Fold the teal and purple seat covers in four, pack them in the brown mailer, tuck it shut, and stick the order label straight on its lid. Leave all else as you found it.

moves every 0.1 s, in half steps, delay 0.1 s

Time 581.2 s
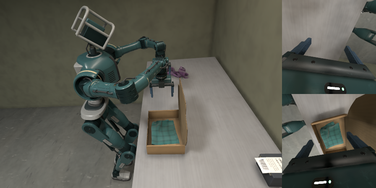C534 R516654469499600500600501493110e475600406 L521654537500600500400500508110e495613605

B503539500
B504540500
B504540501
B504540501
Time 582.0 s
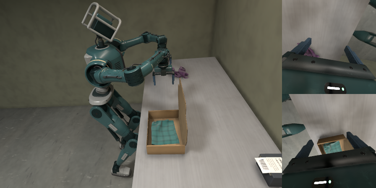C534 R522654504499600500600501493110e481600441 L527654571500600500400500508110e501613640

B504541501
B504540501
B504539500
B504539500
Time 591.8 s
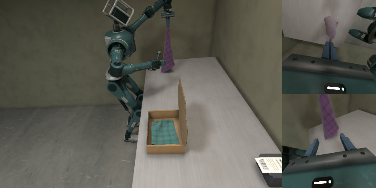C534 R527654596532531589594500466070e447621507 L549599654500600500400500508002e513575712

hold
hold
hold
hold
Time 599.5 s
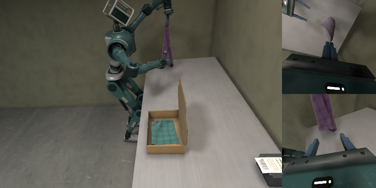C534 R537663615524534591597500475070e471629514 L550594654500600500500500600002e509569710

hold
hold
hold
hold
R511502506498488501474
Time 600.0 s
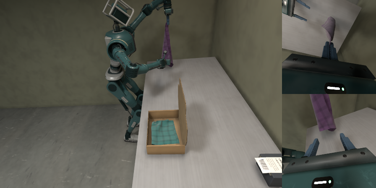C534 R537663615524534591597500475070e471629514 L550594654500600500500500600002e509569710

R523506512497474499500
R535510519500462500500e566534543
R539512524500452500500e581544562
R544512524500448500500e592540581
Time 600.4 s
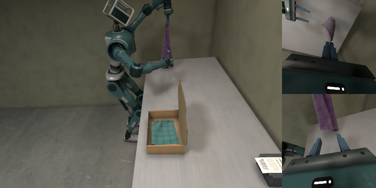C534 R542664618507534594600500492046e480633519 L550594654500600500500500600002e509569710

R544512524500446500500e597536601
R535516528498454501500e584526602
R520518535498464501500
R503516536500480500500
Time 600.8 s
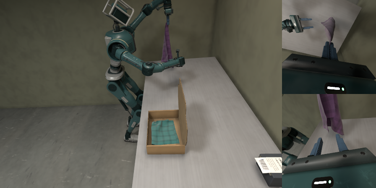C534 R551667623472534590595500530044e500641539 L550594655500600500500500600002e509568710

R493514532
R493510519
hold
R500500500
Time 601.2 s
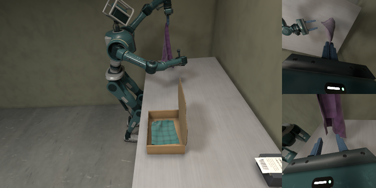C534 R550670630463534587592500539044e504642547 L550594654500600500500500600002e509568710

hold
hold
hold
hold
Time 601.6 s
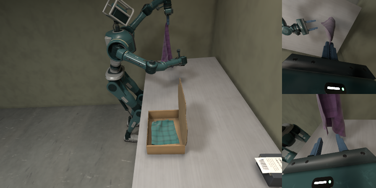C534 R550670630464534587592500539044e504642547 L550594654500600500500500600002e509568710

hold
hold
hold
hold
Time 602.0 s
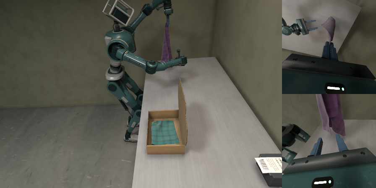C534 R550670630464534587592500539044e504642547 L550594654500600500500500600002e509568710

hold
hold
R493506514500498500500
R486512528500496500500
R484514533500494500500
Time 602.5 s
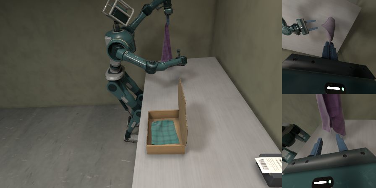C534 R550670631463534587592500539044e504643547 L550594654500600500500500600002e509568710

R484514533
R486514533500496500500
R488510527
R492506517
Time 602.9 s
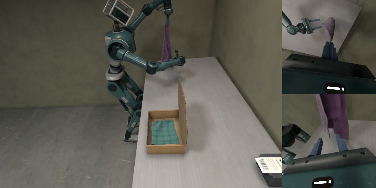C534 R547673638460534585591500542044e505645551 L550594654500600500500500600002e509568710

R497502503
hold
hold
hold
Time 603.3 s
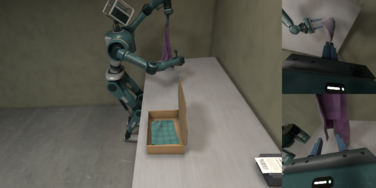C534 R546674640460534585591500543044e505646552 L550594654500600500500500600002e509568710

R500500500500500500460
R500500500500500500460
R500500500500500500460
hold
hold
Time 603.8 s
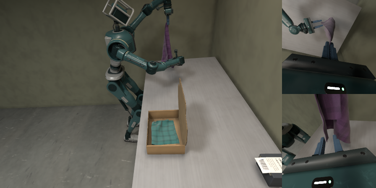C534 R546674640460534585591500543022e505646552 L550594654500600500500500600002e509568710

hold
hold
hold
hold
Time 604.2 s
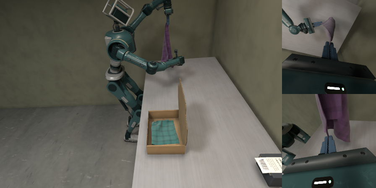C534 R546674640460534585591500543002e505646552 L550594654500600500500500600002e509568710

hold
hold
hold
R499484487488504499500e498472477 L497510503500486500500
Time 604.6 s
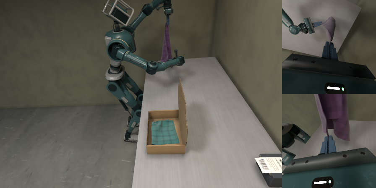C534 R546674640460534585591500543002e505646552 L550594654500600500500500600002e509568710

R497468473476510496500 L497524508498470501500
R494452459466514493500 L495534513496456502500e496504530
R493442451459516492500 L494542516497446503500e493504534
R493436446455518492500 L492546517497440503500e494506536
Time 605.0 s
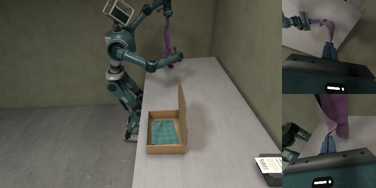C534 R545668635467549581593503536002e504636543 L549599656499600499479501598002e508569714

R491432442453520493500 L493548519496436502500e493508538
R491432441453520493500 L493548519495438502500e492508536
R492432438453520493500 L495548518495438504500e492508535
R492430438453520493500 L495548518497436503500e491506533
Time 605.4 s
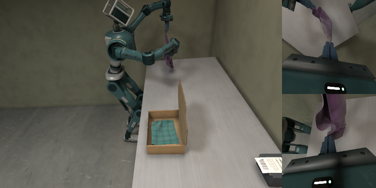C534 R543652620484579559598507518002e499612533 L547611660498600495433502574002e506571724

R490430439453520493500 L495548518496436502500e491506533
R490430439453518493500 L493548519495438502500e488506532
R490430439453518493500 L493546519497440503500
R490438439455516494500 L496540524501446502500
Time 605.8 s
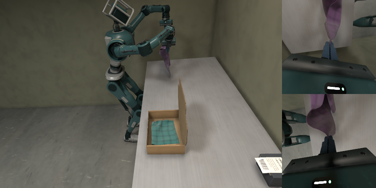C534 R541638608495594534600504503002e496599533 L546620664498600492408502540002e504572729

R492450438461514496500 L499532531504458500500
R493472442469508499500 L503518540511474500500
R495490454477502502500 L503504540515490500500e489490505
R498500472 L503500525511498500500
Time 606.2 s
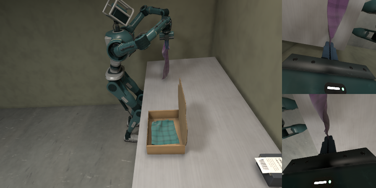C534 R539627595501600505600499492002e493589534 L546627670500600495400500509002e502573734

R500500491496500502500 L500500509
hold
hold
hold
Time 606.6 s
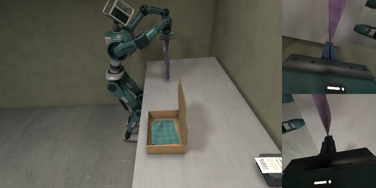C534 R539627591500600500600500492002e493589534 L546627674500600500400500509002e501572734

hold
hold
R500502500 L501500502
R498502495 L501500506
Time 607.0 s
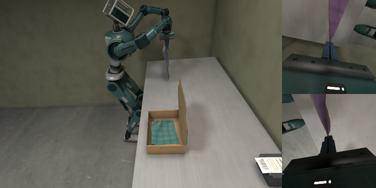C534 R539627591500600500600500492002e493589534 L546627674500600500400500509002e501572734

R498500490 L502500510
R500500489 L500500511
R500500489e490496493 L500500511
R499500487 L500500511
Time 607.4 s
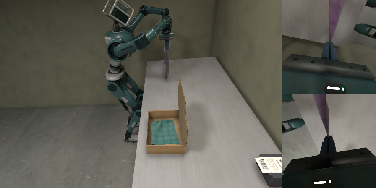C534 R539627590500600500600500492002e492589533 L546627676500600500400500509002e501572735

R499500487 L500500511
R500500489 L500500511
R498500490 L502500510
R497500488 L502500510
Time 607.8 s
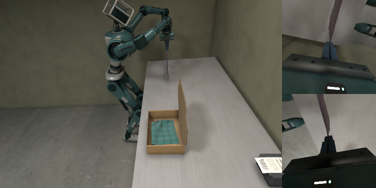C534 R539628587500600500600500492002e490589532 L546627678500600500400500509002e500573737

R501500502 L499500498
hold
hold
hold
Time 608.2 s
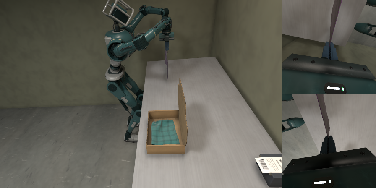C534 R539628587500600500600500492002e490589532 L546627678500600500400500509002e500573737

hold
hold
hold
hold
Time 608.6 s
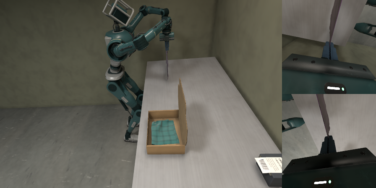C534 R539628587500600500600500492002e490589532 L546627678500600500400500509002e500573737

hold
hold
hold
hold
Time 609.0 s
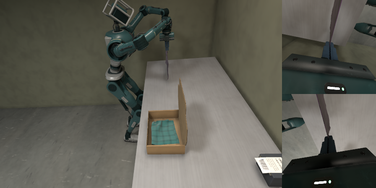C534 R539628587500600500600500492002e490589532 L546627678500600500400500509002e500573737

hold
hold
hold
hold
R484500509498508496500 L511498504501506497500
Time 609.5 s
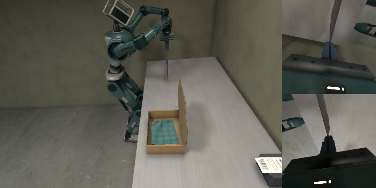C534 R539628587500600500600500492002e490589532 L546627678500600500400500509002e500573737

R468498521499518494500 L519498507500516496500
R458496532499524494500 L524498509499522494500
R451498538499528494500 L529500511499526492500
R444498541499530494500 L534500513497530493500
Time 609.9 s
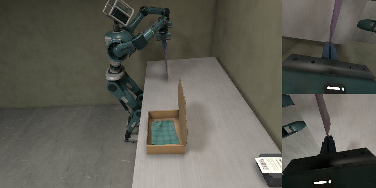C534 R533627591504600499598496481002e489588531 L550627679503600500402503519002e501574737

R444498541499530494500e492472510 L534498511497530493500
R445500543498530495500 L533500509499530492500
R447504544498530495500 L529504506499528494500
R451508547498530495500 L529510502498528495500e506508499
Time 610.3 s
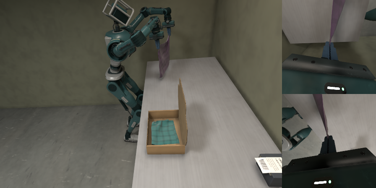C534 R521627600509600496591490459002e487582533 L557627682508600497409509540002e502578739

R453514548498530496500 L528514498498530495500
R454518549499528498500 L524516496498530495500
R455518551499528498500 L524520496498528496500
R459518549498528496500e511464554 L526520495497528497500
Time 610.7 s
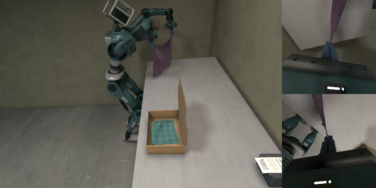C534 R510630610511599491579486441002e490576541 L563630682511599493421513559002e504580739

R462522546498528496500 L526524490497528497500
R479534523499522498500 L532534479498522496500
R501544497499516498500 L538544467498516496500
R522550475500508500500 L539548460
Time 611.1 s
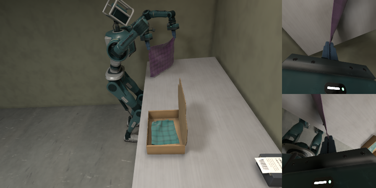C534 R502635619512598487566483427002e493570551 L569635679511599488434516573002e509585736

R531550462 L536548459e531516457
R536548457 L536548457e529516454
R535548456 L534548458e529520452
R536548457 L535550460
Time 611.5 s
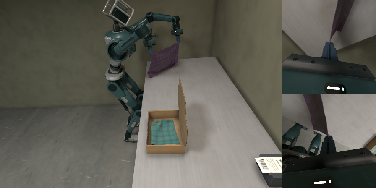C534 R508646612511599487563483424002e495577546 L578646670512599487436517575002e516589727

R536546457 L536548459
R536544457e494526472 L536544457
R535542456499502498500 L535542456
R538534454 L538536454
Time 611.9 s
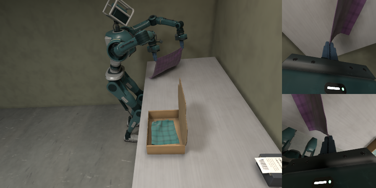C534 R516657603511599487563483425002e494584538 L585656661511599487436517575002e522596716

R539526451 L540526453
R539518451 L539516451
R539512451 L540512453
R534508458 L535508460
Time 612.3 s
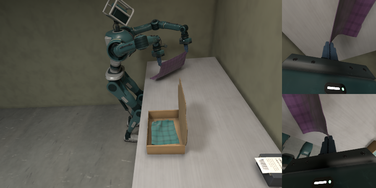C534 R525663592511598487563483424002e491590532 L594663651511599487436517575002e526604700

R526506466 L527506468
R515504480 L516504482
R506502493 L506502493
hold
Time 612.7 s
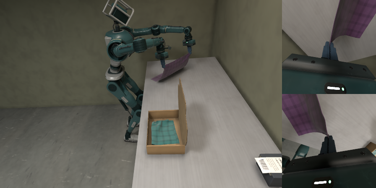C534 R531664585511598487563483424002e488593528 L600664644512598487436517575002e525611681

hold
L500500500500502500500
hold
hold
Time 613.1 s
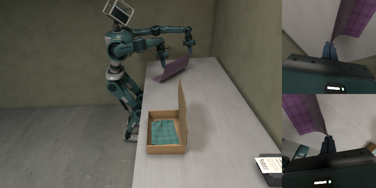C534 R531664585512598487563482424002e489593528 L600664644512598487436518575002e525611681

hold
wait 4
R495514502497500497500 L496514502497500497500
R487528506490500493500e512496512 L491530504492500493500
R482538508488500492500e519498518 L484538507490502492500e508486591
